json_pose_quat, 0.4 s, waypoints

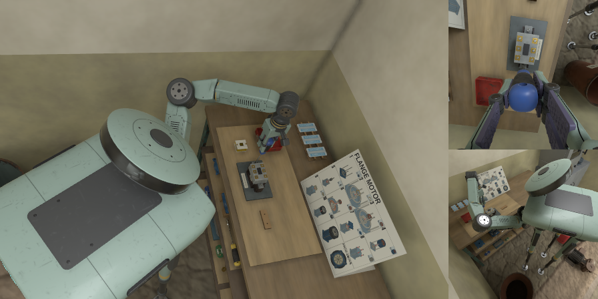R 648 -57 239, 0 0 -100, -92 39 0, 31. Base. Camera -134 -335 1341, 48 27 -83, 71 -67 19
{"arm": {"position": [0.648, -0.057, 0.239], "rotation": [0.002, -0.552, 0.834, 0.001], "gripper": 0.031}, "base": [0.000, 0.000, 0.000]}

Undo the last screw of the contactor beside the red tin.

{"arm": {"position": [0.653, -0.056, 0.237], "rotation": [0.001, -0.876, 0.482, 0.001], "gripper": 0.022}}
